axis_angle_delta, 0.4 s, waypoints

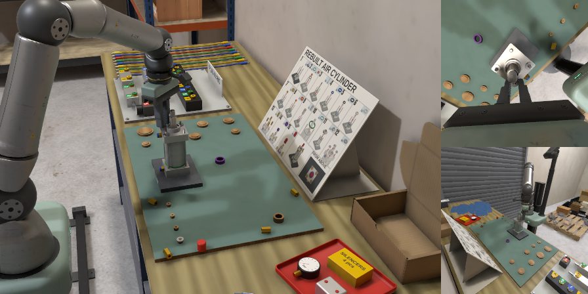R 422 269 1035, 0 0 -100, -70 -71 0, 16. Base. Camera 244 -1004 1667, 23 84 -49, 96 -26 -1

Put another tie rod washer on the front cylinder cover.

position: 0.0 0.0 -0.5; rotation: -0.49 -0.21 0.85 0.2; gripper: 1.4
